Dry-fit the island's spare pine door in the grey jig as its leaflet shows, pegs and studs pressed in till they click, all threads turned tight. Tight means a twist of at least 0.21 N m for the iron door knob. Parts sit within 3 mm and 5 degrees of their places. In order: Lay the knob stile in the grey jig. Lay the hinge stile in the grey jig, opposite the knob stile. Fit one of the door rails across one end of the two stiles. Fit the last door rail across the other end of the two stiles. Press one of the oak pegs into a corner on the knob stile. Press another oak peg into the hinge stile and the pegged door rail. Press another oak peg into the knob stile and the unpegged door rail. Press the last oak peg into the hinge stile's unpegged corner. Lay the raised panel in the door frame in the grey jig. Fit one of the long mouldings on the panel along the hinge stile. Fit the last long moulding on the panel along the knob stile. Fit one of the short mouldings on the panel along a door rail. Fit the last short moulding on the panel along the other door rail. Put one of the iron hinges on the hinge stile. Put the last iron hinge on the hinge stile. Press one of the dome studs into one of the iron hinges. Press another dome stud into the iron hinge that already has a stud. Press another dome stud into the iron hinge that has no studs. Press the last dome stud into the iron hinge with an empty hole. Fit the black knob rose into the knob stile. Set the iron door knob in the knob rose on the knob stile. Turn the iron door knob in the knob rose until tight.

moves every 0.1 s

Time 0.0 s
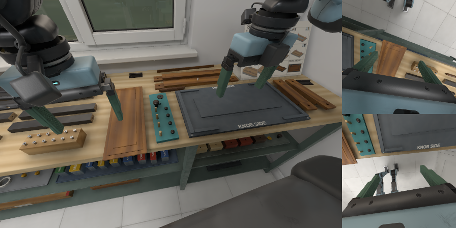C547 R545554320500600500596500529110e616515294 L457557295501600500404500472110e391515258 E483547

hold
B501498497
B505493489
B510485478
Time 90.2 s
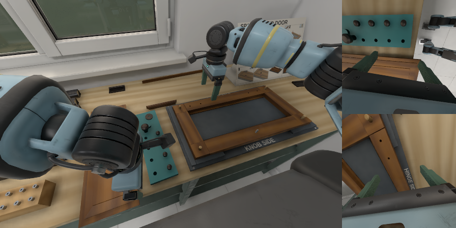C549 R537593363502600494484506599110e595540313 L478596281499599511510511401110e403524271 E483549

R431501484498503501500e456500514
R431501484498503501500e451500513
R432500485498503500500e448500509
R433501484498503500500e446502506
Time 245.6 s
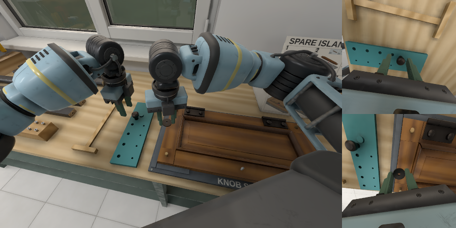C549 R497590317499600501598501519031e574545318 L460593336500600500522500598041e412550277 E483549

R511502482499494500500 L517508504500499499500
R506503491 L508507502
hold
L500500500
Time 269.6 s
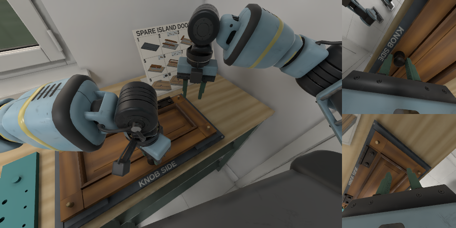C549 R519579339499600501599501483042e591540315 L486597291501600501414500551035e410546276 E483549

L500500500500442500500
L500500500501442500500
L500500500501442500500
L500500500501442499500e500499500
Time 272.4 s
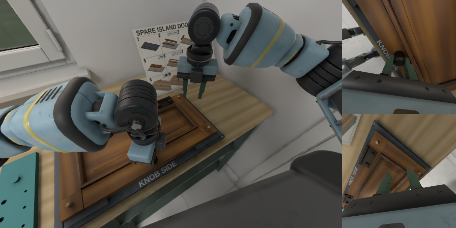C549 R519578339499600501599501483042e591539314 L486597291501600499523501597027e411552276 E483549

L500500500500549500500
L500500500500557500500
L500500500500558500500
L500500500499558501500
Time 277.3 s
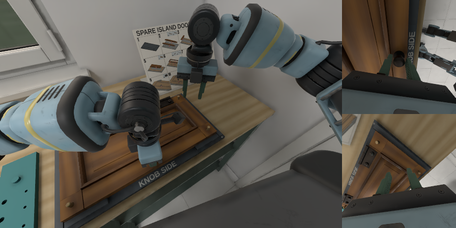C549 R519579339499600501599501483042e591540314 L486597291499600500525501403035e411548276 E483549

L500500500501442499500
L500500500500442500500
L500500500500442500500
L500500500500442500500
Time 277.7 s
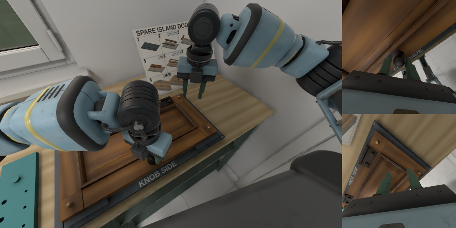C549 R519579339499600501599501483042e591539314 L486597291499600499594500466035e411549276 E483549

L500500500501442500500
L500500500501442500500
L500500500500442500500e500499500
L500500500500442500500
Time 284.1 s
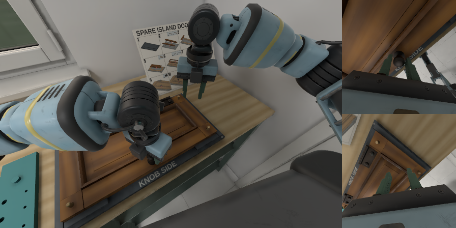C549 R519579339499600501599501483042e591539314 L486597291499600499590500457035e411549276 E483549

L500500500501442500500
L500500499501442500500
L500501500501442500500
L500500500500442499500
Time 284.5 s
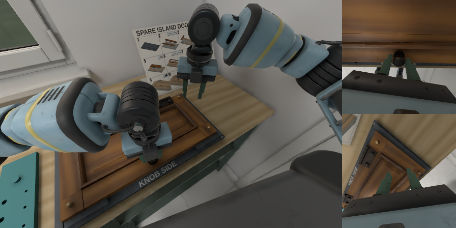C549 R519579339499600501599501483042e591540315 L486598291500600500592500540035e411551276 E483549

L500500500500442499500e500499500
L500500500500442500500
L500500500501442500464
L500500500501459500500
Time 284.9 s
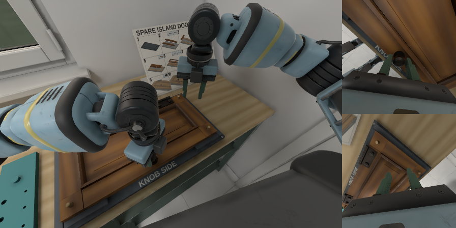C549 R519578339499600501599501483042e591539314 L486597291501600500529500596035e410551276 E483549

L500500500500482500500
hold
L500500500500501500500
L500500500499518500500
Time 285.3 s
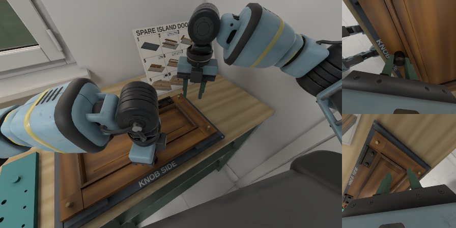C549 R519578339499600501599501483042e591539314 L486597291500600500514500599027e411551276 E483549

L500500500499541500500
L500500500499554500500
L500500500499557501500
L500500500499558501500
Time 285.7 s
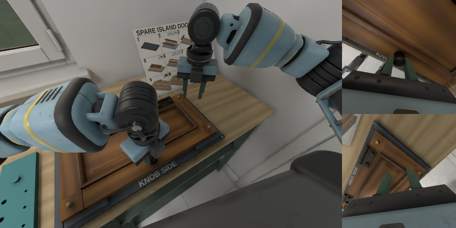C549 R519578339499600501599501483042e591539315 L486597291501600499575500566027e411551276 E483549

L500500500500558501500
L500500501500558500500
L500500501499558501500
L500500501499558501500
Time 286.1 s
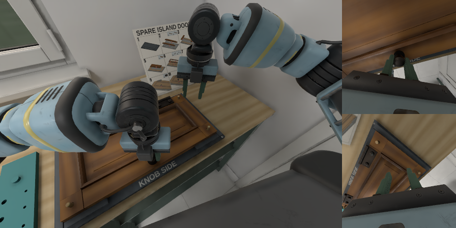C549 R519578339499600501599501483042e591539315 L486597291500600499599500486027e411550276 E483549

L500500501500558500500e499494500
L501500501500559500500
L501500501500558500500
L501500501500558500500
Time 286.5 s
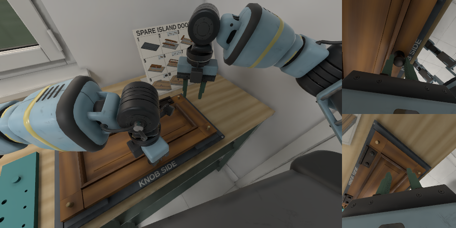C549 R519579339499600501599501483042e591539315 L486598291499600500554500416027e411548276 E483549

L501500500500558500500
L501500500499558500500
L501500500499559500500
L501500500499559500500
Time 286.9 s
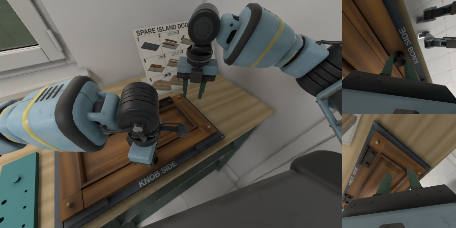C549 R519579339499600501599501483042e591539314 L486598291499600501471500404027e410548276 E483549

L501500500499558500500
L501500499499558501500
L501500499499558501500e502495501
L501500499499558501500
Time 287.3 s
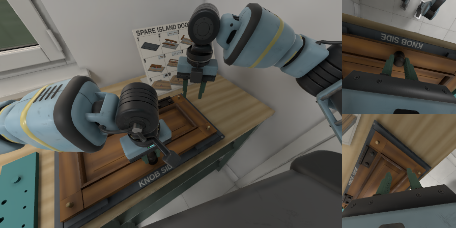C549 R519579339499600501599501483042e591539314 L486598291500600501409501459027e410547276 E483549

L501500499499559501500
L500500499499559501500
L500500499499558501500
L500500499499558501500
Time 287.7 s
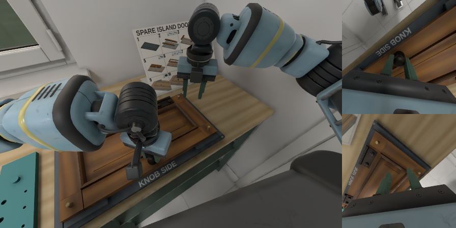C549 R519578339499600501599501483042e591539314 L486598291501600500410501543027e410546276 E483549

L500500499500558501500
L500500499500541501500
L500500499500518501500
hold
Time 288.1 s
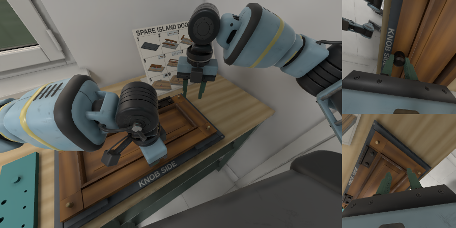C549 R519578339499600501599501483042e591539314 L486598291501600500448500586027e410546276 E483549

hold
L500500500500500500510
L500500500500500500508
hold
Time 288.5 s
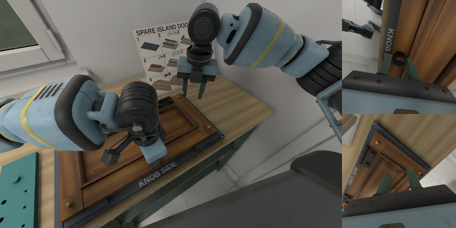C549 R519578339499600501599501483042e591539314 L486598291501600500449501586035e410546276 E483549

L499500500
L499500500500493500500
L499500500500471500500e500497500
L499500500500451500500
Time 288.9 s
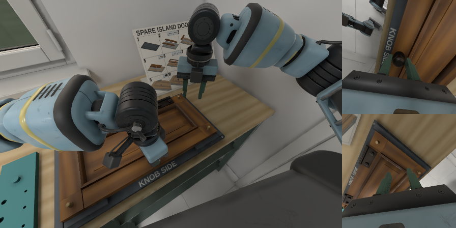C549 R519578339499600501599501483042e591539314 L486598291501600500434501575035e410546276 E483549

L500500500501443499500
L500500500501442499500
L500500500500442500500
L500500500500442500500
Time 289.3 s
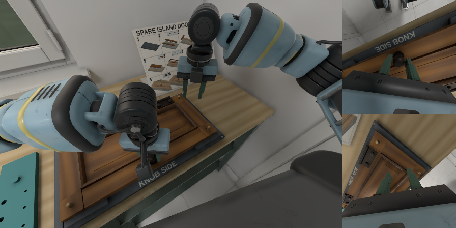C549 R519578339499600501599501483042e591539314 L486597291501600500400501500035e410547276 E483549

L500500500501442500500
L500500500501442500500
L500500500501442499500e500499500
L500500500500442499500
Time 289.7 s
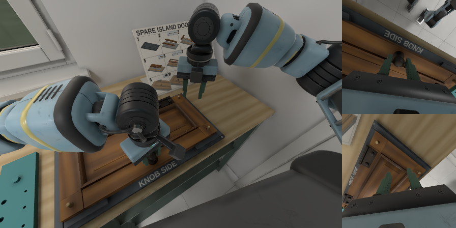C549 R519578339499600501599501483042e591539314 L486598291500600501435501424035e410547276 E483549

L500500500500442500500
L500500500500442500500
L500500500501442500500
L499500500501442500500
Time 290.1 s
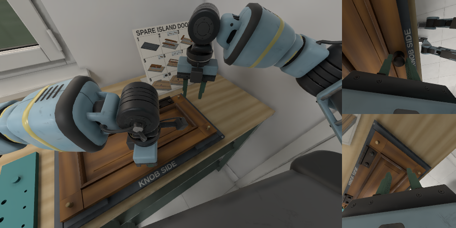C549 R519578339499600501599501483042e591539314 L486597291499600500504500400035e410548276 E483549

L500500500501442500500
L500500500501442500500
L500500500501442499500e501499500
L500500500500442499500
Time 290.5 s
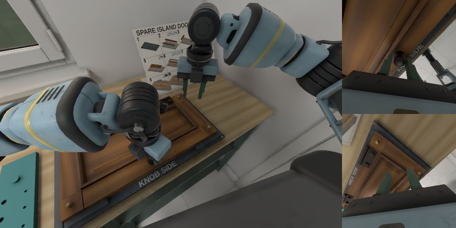C549 R519578339499600501599501483042e591539314 L486597291499600500578501438035e411549276 E483549

L500500499500442500500
L500500499500442500500
L500500500501442500500
L500500500501442500500
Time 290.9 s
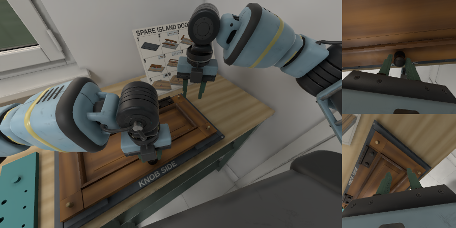C549 R519579339499600501599501483042e591539314 L486598290499600499596501529035e410550276 E483549

L500500500500442500500
L500500500500442500500
L500500500500442500500
L501500500501449500464
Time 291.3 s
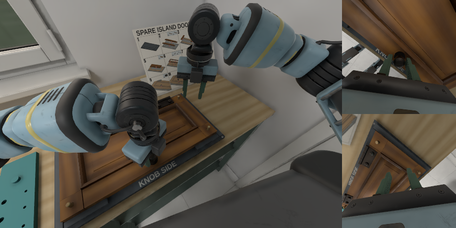C549 R519579339499600501599501483042e591539314 L486597290500600499540501592035e411552276 E483549

L500500500501470500500
L500500500
hold
hold
hold
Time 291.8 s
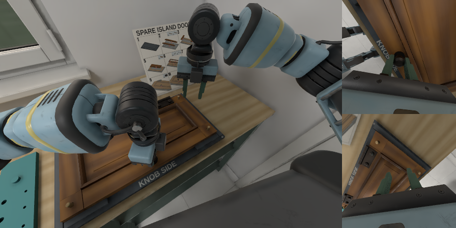C549 R519579339499600501599501483042e591539314 L486598291500600499515501599027e411553276 E483549

L500500500499522500500e499495500
L500500500499544500500
L500500500499553500500
L500500500499554501500
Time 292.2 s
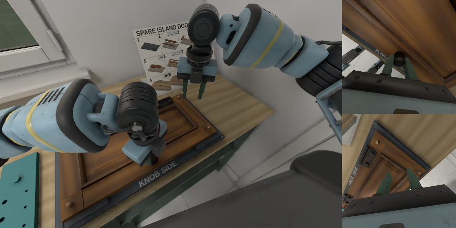C549 R519579339499600501599501483042e591540315 L486598291500600499561500579027e410552276 E483549

L499500500499554501500
L499500500499554501500
L499500500499554501500
L499500500499554501500
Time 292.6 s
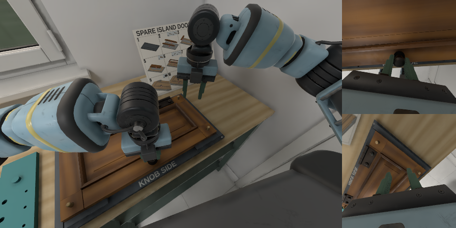C549 R518579339499600501599501483042e591540315 L486598291500600499599500511027e411551276 E483549

L499500500500554501500
L499500500500554501500
L499500500500554501500
L499500500500554501500
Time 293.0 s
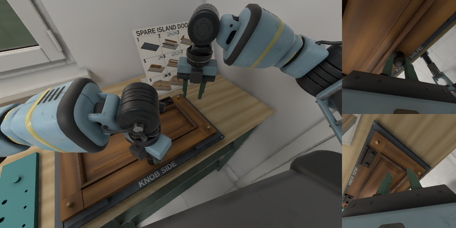C549 R518579339499600501599501483042e591540314 L486598291499600500577500436027e411550276 E483549

L499500500500554501500
L499500500500554501500e498495500
L499500500500554501500
L499500500500554501500
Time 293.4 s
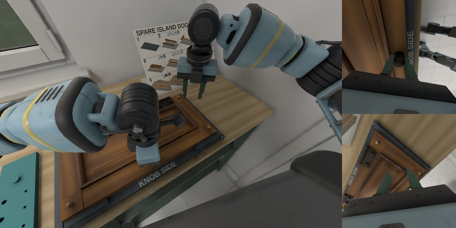C549 R519579339499600501599501483042e591539314 L486598291500600501508501400027e410548276 E483549

L499500500499554501500
L499500500499554501500
L499500500499554500500
L499500500499554500500
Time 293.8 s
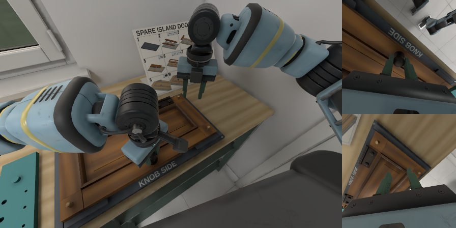C549 R519579339499600501599501483042e591539314 L486598291500600501434501425027e410548276 E483549

L499500500499554501500
L500500500499554501500e499495500
L500500500499554501500
L500500500500554501500
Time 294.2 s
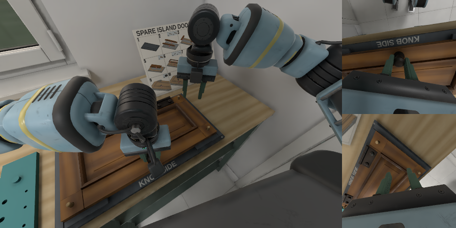C549 R518579339499600501599501483042e591540315 L486598291501600500400501495027e409547276 E483549

L500500500500554501500
L500500500500552501500
L500500500500487500500
hold
